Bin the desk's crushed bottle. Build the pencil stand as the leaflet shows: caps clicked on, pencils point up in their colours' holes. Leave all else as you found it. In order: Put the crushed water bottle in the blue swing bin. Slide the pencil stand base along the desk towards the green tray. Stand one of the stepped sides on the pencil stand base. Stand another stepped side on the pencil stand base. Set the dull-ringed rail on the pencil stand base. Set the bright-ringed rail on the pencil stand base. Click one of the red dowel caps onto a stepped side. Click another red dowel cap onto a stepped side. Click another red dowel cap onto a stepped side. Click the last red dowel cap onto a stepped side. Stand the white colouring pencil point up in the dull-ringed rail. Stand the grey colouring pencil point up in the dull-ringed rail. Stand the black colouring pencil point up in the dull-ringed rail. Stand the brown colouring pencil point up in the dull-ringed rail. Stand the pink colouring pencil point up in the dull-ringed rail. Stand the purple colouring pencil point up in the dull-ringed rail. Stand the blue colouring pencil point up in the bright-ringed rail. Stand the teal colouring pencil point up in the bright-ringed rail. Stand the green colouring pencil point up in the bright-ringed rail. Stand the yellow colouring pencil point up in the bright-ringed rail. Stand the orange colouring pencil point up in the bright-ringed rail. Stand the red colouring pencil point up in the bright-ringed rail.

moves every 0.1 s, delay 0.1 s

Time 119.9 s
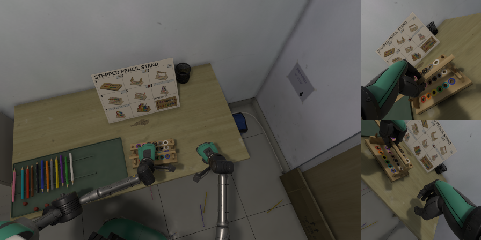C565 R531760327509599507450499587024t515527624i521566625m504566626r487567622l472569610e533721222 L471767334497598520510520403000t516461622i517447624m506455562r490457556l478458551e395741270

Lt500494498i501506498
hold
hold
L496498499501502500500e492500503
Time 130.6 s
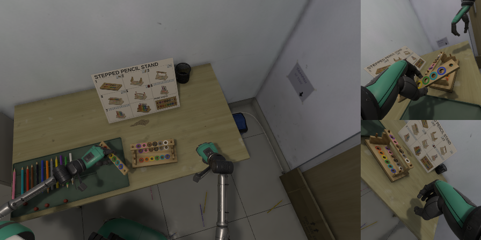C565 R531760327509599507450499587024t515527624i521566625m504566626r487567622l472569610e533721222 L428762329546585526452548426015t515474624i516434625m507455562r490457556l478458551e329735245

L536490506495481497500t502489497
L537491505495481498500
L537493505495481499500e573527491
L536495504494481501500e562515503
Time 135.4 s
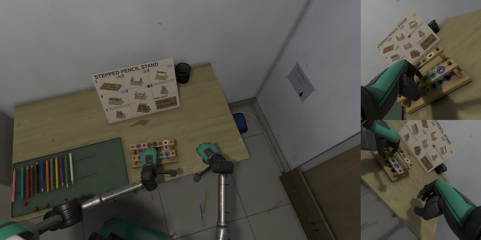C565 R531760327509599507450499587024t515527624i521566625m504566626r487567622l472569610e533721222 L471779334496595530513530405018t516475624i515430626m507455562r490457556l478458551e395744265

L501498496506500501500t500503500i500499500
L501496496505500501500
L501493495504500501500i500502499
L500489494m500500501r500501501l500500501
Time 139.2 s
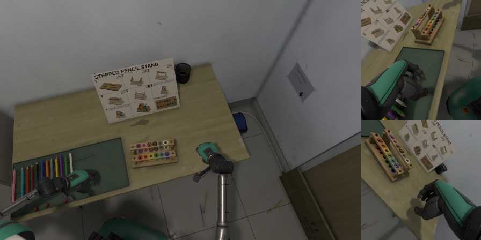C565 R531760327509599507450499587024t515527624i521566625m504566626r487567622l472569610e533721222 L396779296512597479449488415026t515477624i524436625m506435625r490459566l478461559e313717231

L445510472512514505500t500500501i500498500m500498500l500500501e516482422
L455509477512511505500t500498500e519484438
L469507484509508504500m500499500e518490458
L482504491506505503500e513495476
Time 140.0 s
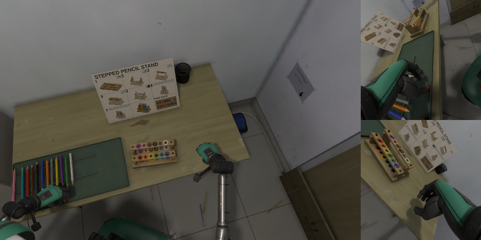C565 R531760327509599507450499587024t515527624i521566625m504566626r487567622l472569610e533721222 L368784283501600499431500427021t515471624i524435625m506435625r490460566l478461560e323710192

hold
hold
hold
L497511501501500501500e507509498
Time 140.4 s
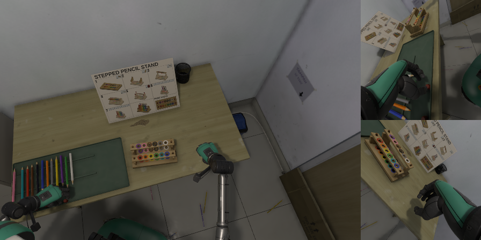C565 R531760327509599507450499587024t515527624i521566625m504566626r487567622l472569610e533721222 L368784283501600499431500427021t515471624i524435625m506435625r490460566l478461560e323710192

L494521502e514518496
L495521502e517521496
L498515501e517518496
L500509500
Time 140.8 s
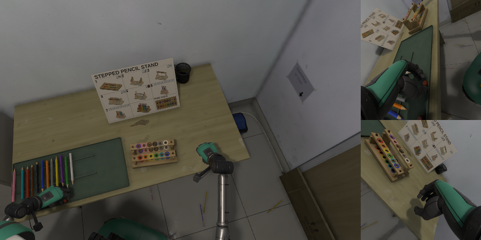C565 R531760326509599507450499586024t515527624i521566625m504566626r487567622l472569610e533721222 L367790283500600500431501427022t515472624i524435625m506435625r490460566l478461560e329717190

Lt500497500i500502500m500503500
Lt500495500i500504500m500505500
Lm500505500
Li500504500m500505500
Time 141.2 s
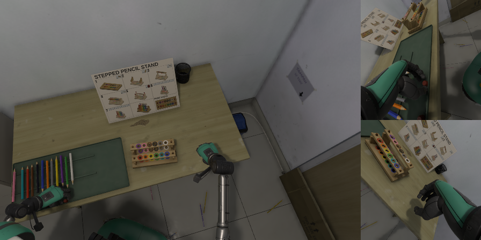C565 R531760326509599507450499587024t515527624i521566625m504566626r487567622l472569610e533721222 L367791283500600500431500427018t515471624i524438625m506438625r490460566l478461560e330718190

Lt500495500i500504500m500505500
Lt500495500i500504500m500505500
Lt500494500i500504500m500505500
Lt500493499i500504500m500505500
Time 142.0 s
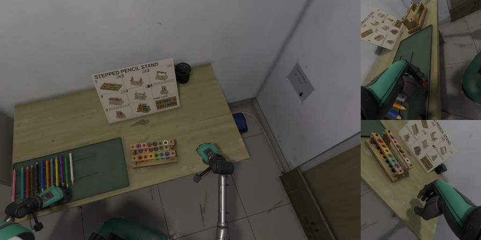C565 R531760326509599507450499587024t515527624i521566625m504566626r487567622l472569610e533721222 L366790283499600500431499427007t515469626i524447626m506449626r490460566l478461560e330718190

Lt501489497i499502498m500503498r500499499l501500499
Lr500500498l501500497
Lt501488497i499503499r500500497
Lr500500497
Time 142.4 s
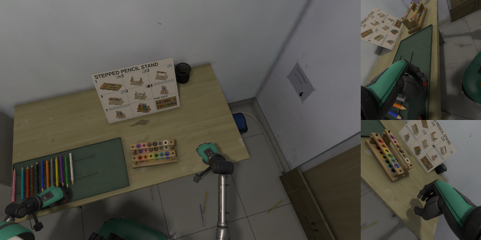C565 R531760326509599507450499587024t515527624i521566625m504566626r487567622l472569610e533721222 L366790283499600500431499427006t515469625i524447625m506450625r490460564l479461558e330718190

Lr500500497l500500498
Lr500499498l500500498
hold
Lt501493498i499503499
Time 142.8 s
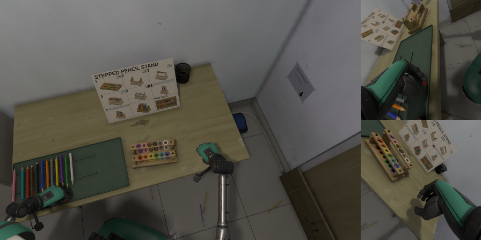C565 R532760326509599507450499587024t515527624i521566625m504566626r487567622l472569610e533721222 L367791284500600501431501427004t514468625i524446625m506451624r490460561l479461555e330718190

Lt501498500i500501500m500501500
Lt500501500i500499500m500499500r500501501l500500501
Lt500501500m500498500
Lt500502499i500499499m500497500
Lt501502500i499499499m500497500
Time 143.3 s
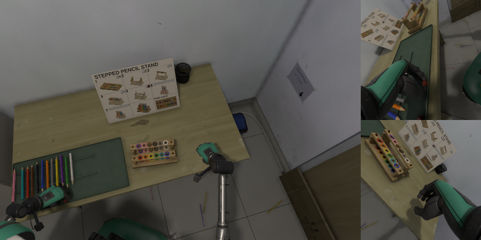C565 R531760327509599507450499587024t515527624i521566625m504566626r487567622l472569610e533721222 L366792283500600500431500427008t513470625i524443626m506449624r490460562l479461556e330718190

Lt502505500i500494499m500492500
Lt502508500i500490500m500487501r500500502l500500502
Li500492500
Lt502507500i500496500m500493501r500500502
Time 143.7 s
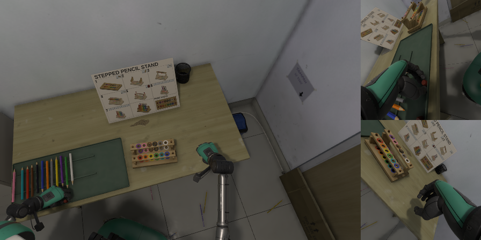C565 R531760327509599507450499587024t515527624i521566625m504566626r487567622l472569610e533721222 L366793283500600500431500427021t514473624i524436625m506439625r490460563l478461557e330718190

L500499499t502505500i499500500r500500502l500500502
L500493499i500501500e509504494
L500486500t502502501e514507492
L500482501t501500501r500499501e516508492
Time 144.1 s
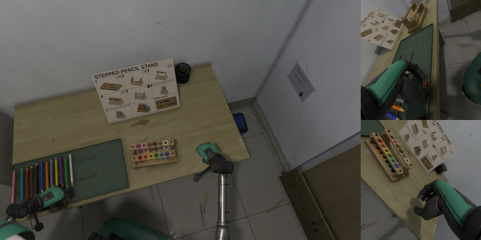C565 R531760327509599507450499587024t515527624i521566625m504566626r487567622l472569610e533721222 L366792283500600500431500427028t515478624i524434625m506435625r490460565l478461559e331719189

L500483500t500495500l501500500e515507493
L500487500t499494500e510505496
L500492500t499494500
L500496500
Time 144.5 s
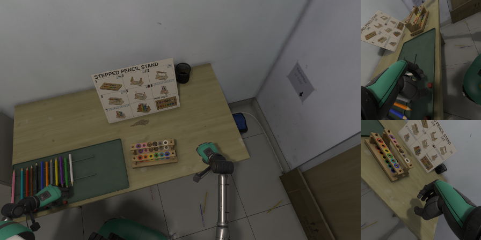C565 R531760326509599507450499587024t515527624i521566625m504566626r487567622l472569610e533721222 L367785283500600500431501427026t516475624i524434625m506435625r491460566l479461560e337722186

L500498500
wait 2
Li500499500
L501500499i500501500
hold
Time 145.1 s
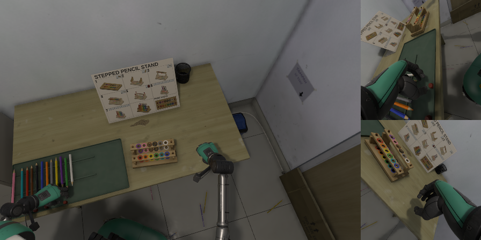C565 R531760327509599507450499587024t515527624i521566625m504566626r487567622l472569610e533721222 L367784283500600500431500427022t515472625i524434625m506435625r491460566l479461560e337721186

hold
hold
L500508495499500500500
L499516491
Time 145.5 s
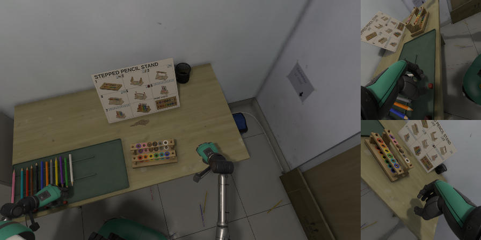C565 R531760327509599507450499587024t515527624i521566625m504566626r487567622l472569610e533721222 L367784283500600500431500427022t515472625i524435625m506435625r491460566l479461560e337721185

L499517492
L500513496
L500510499
L500509500
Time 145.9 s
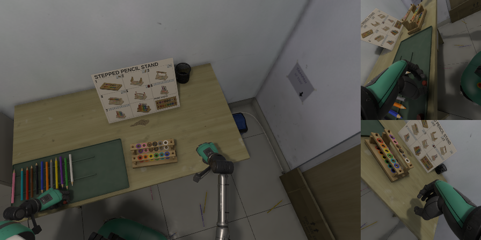C565 R531760326509599507450499587024t515527624i521566625m504566626r487567622l472569610e533721222 L367791280500600499431500427022t515472625i524435625m506435625r491460566l479461560e338721185

L500507500t500496500i500502500m500503500
Lt500495500i500504500m500505500
L499507501m500505500
Lt501494500i500504500m500505500
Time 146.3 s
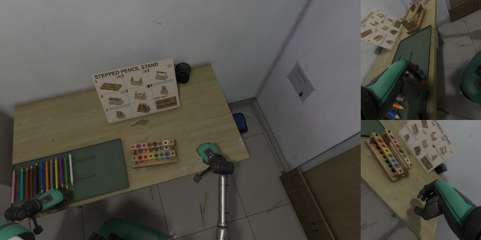C565 R531760326509599507450499587024t515527624i521566625m504566626r487567622l472569610e533721222 L367791280500600499431499427018t514471625i524438625m506438625r491460566l479461560e338721185

Lt500494500i500504500m500505500
Lt500493499i500504500m500505500
Lt500492499i500504500m500505500
Lt500491499i500504500m500500499
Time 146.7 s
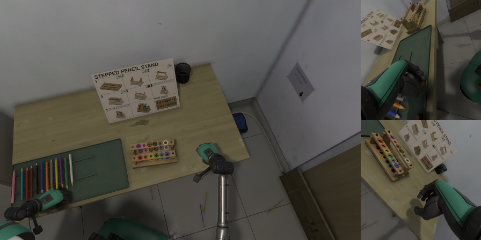C565 R531760326509599507450499587024t515527624i521566625m504566626r487567622l472569610e533721222 L367791280499600499431499427013t515471625i524443625m506443626r491460566l479461560e338721185

Li500505500m500499499
Lt500490499i500505500
Lt500489498
Lt500488499
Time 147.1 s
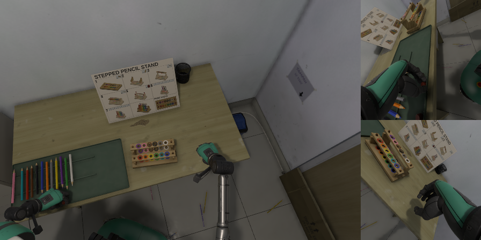C565 R531760326509599507450499586024t515527624i521566625m504566626r487567622l472569610e533721222 L367790280499600499431499427009t515470626i524448625m507443625r491460566l479461560e338721185

Lt500491498
Lt501486496i499503499m500503499r500500499l500500499
Lt501481494i498505498m499506498r500500497l500500497
Lt501482495m499505499
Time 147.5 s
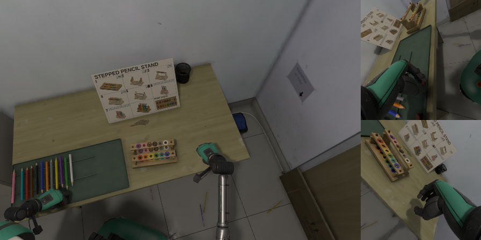C565 R531760326509599507450499587024t515527624i521566625m504566626r487567622l472569610e533721222 L367790280499600499431499427006t515468626i524450625m507444625r491460565l479461559e338721185

Lt501486496i499502500m500504499r500500497
Lr499500497l500500498
Li500501500m500505498l500499498
Lr500499498
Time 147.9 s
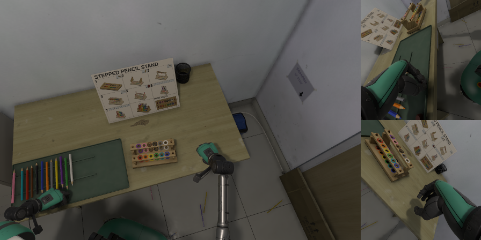C565 R531760326509599507450499587024t515527624i521566625m504566626r487567622l472569610e533721222 L367790280500600499431499427001t516464625i522453625m506442626r490460561l479460556e338721185

hold
Lt500491498m500504499r500499499
Lt500497499m500501499r499500500
Lt500501500i500499500m500499500r499501501
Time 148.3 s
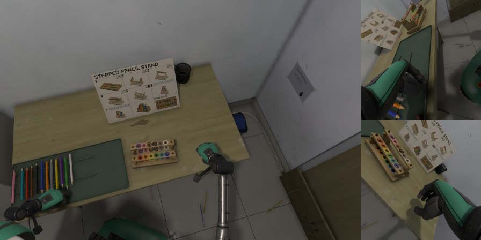C565 R531760326509599507450499587024t515527624i521566625m504566626r487567622l472569610e533721222 L367790280500600499431499427001t516464625i523453624m506442626r490459560l479460555e338721185

Lt500502500r500501501
Lt500502500i500497500m500498500
Lt500503500i500497500m500497500
Lt500506500i500492501m500494500r500500501l500501501
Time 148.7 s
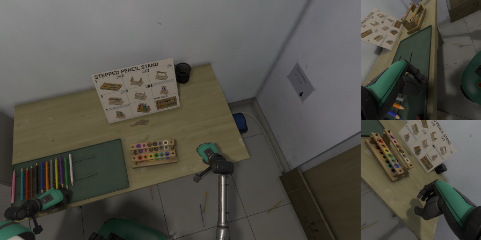C565 R532760326509599507450499587024t515527624i521566625m504566626r487567622l472569610e533721222 L367791280500600499431499427004t516465625i523452624m506440626r490460561l478460555e338722185

Lt500511500i502481501m500489500r500500502l500501502
L499507499500500499500t500512500i501484501m500493500l501501503
L499507499t499512500m500498499r500500502
L499505499t499513501i500498500m500503499r500500502l500500502
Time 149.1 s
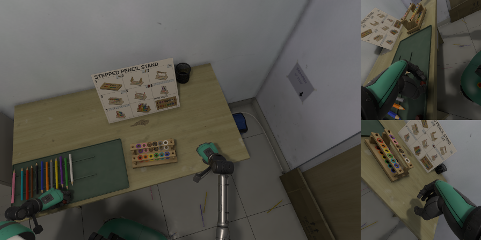C565 R532760326509599507450499587024t515527624i521566625m504566626r487567622l472569610e533721222 L367791280500600499431500427020t516467622i524435625m506431626r490460563l479461557e338722185

L499499499t499513502m500503500r500500502l500500502
L498491498t499513503r500500502
L499485499
L500483500t500495501r500500501
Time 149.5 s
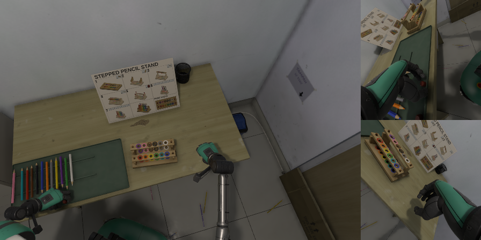C565 R531760327509599507450499586024t515527624i521566625m504566626r487567622l472569610e533721222 L367789280501600499431500427031t514480624i524434625m506434625r490460565l479461559e338720184

L501487500t501491500
L501492500
L500496500
L499498500
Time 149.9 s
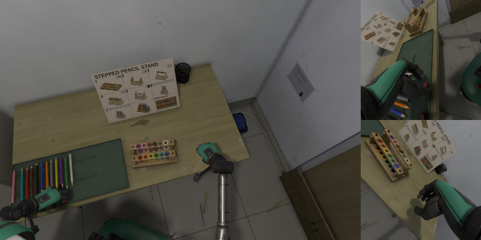C565 R531760327509599507450499587024t515527624i521566625m504566626r487567622l472569610e533721222 L367784280501600499431500427024t515473625i524434625m506434625r490460566l479461559e337719184

hold
hold
hold
L500502501500503500500
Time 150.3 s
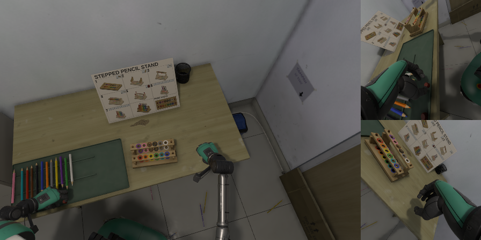C565 R531760327509599507450499587024t515527624i521566625m504566626r487567622l472569610e533721222 L367784280501600499431500427023t515472625i524434625m506434625r490460566l479461560e337719184

L499504502500507500500e494503508
L498506503500512500500e495508511
L498507503500514500500e497511512
L498508503500515500500e493509514
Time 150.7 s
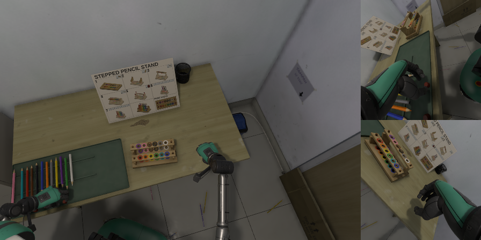C565 R531760327509599507450499587024t515527624i521566625m504566626r487567622l472569610e533721222 L366786281501600499421500438023t515472625i524434625m506434625r490460566l479461560e335722188

L498507502500514500500
L499505502500510500500
L499503501500506500500
hold
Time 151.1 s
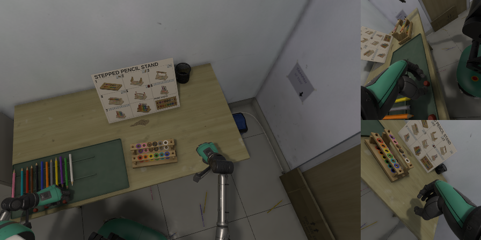C565 R531760327509599507450499587024t515527624i521566625m504566626r487567622l472569610e533721222 L366788282501600499413500451023t515472625i524434625m506434625r490460566l479461560e331723193

L500500500500501500500
hold
hold
L500504499t500497499i500501500m500502499
L500508498t500493498i499503499m500504498r500500498l500500498
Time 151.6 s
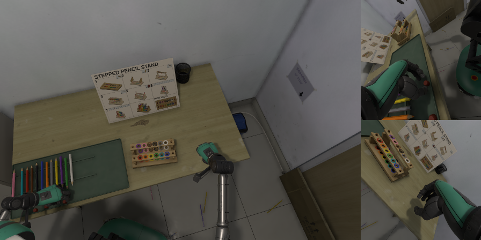C565 R531760327509599507450499587024t515527624i521566625m504566626r487567622l472569610e533721222 L366789282501600499412500452023t515472625i524434625m506434625r490460566l479461560e331723193

L500509499t500498500i500501500m500501500r500499500l501500500
L500509500t500502501m500499501r500500501
Ll500500501
L500502499i500499500
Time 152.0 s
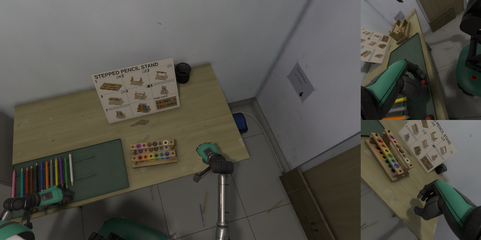C565 R531760327509599507450499587024t515527624i521566625m504566626r487567622l472569610e533721222 L366792282501600499412500452020t515470624i524436625m506436625r490460566l479461559e332724193

hold
Lt500494500i500504500m500505500
hold
Lt500494500m500506500
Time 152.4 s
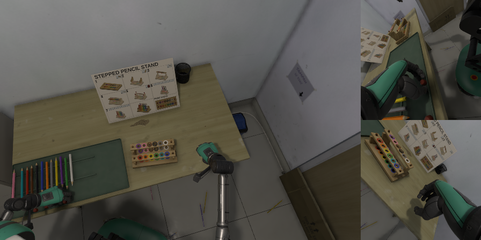C565 R531760327509599507450499587024t515527624i521566625m504566626r487567622l472569610e533721222 L366793281501600500412500452020t515471625i524436625m506436626r490460566l478461560e332724193

Lt500494500i500505500m500506500
Lt500499500m500506500
Lt500498499i500501500m500502499
Lt500493497i499501499m500502498r500500499
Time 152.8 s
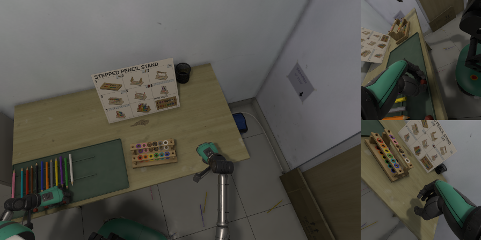C565 R531760327509599507450499587024t515527624i521566625m504566626r487567622l472569610e533721222 L366792281501600499412500452011t515467625i524441626m506442626r490460566l478461560e332724193

Lt501487496i499502499m500503498r500500497l501500498
Lt500489497m500504498
Lt500491498i499504499r500500497l501500497
Lm500505498r500500497
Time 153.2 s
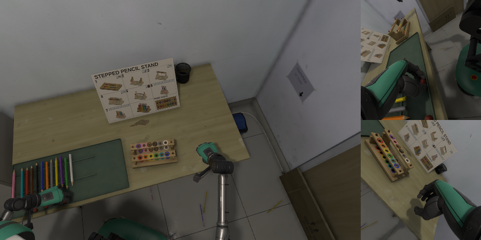C565 R531760327509599507450499587024t515527624i521566625m504566626r487567622l472569610e533721222 L366793281501600499412500452009t516464624i524440626m506441626r490460564l479461558e332724193

Lr500500497l501500497
hold
Lr500500497l500500498
Lt500491497l500500498
L501491501i500505498r500499497l500500498
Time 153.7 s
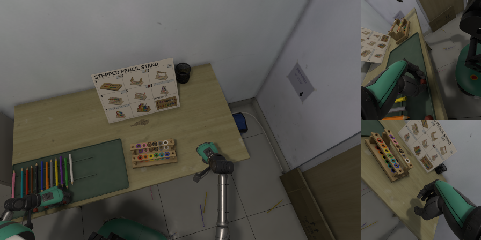C565 R531760327509599507450499587024t515527624i521566625m504566626r487567622l472569610e533721222 L366793281501600499412500452009t515465625i523440626m507441626r491460560l479461554e332724193

L503476502m499506497l500499498
L514469507495500499500t500490497
L534472516488500497500i499504499r499499499
L549480525483500495500t501489497l500499499
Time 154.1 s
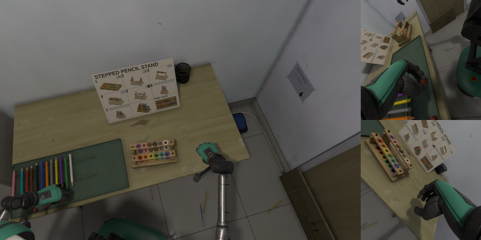C565 R531760326509599507450499587024t515527624i521566625m504566626r487567622l472569610e533721222 L370783283502600495412499452008t515465624i524441625m506442625r491459557l479460552e328725200

L555487529481500494500i499504499r499499499
L556492530483500495500t501489496i499505498r500499499l500499499e504529573
L557493529486500496500t500489496r500498499e516527567
L559492528490499497500
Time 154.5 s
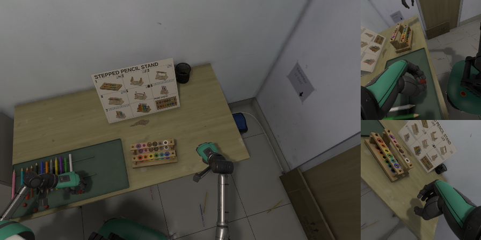C565 R531760327509599506450499587024t515527624i521566625m504566626r487567622l472569610e533721222 L394778294508595470412493454008t516464624i524441625m506442625r490458556l478459551e329737229

L559492527494499498500
L559493527497499498500
L560493527
L561492527e546512539
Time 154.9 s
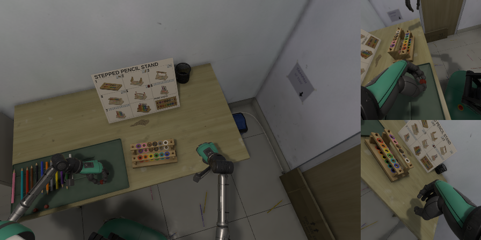C565 R531760327509599507450499587024t515527624i521566625m504566626r487567622l472569610e533721222 L418775305510592461412490454008t516464624i524441625m506442625r490457556l478459551e343744251

L561492527e549508536
L561492527e550503534
L561492527502499499500
L562492526504499499500
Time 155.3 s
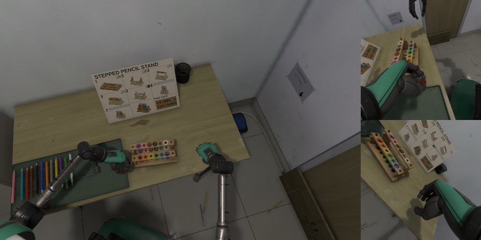C565 R531760327509599507450499587024t515527624i521566625m504566626r487567622l472569610e533721222 L443771316510592461412490454008t516464624i524441625m506442625r490457556l478459551e364745266

L562492525507500500500
L562492524510500502500e543482529
L563491524514500503500e534473534
L562491524517500504500e532467535
